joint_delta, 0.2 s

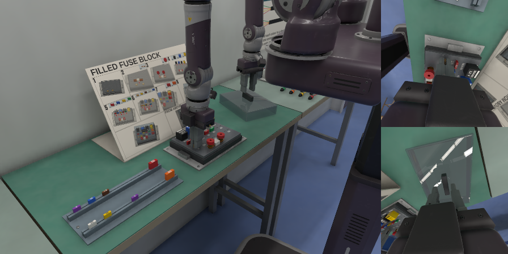R joints 16 56 22 108 -1 -6 15, 345 -270 91, 0 0 -100, -49 -87 0, 32. L joints -10 39 67 77 7 -3 83, 325 144 53, 1 1 -100, 99 -17 0, 4. Torso joints 877. Base. Camera -96 810 554, 48 -72 -49, -83 -56 1

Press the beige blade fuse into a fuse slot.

R500499500501500501500500 L501510503488495501503496 B500500500
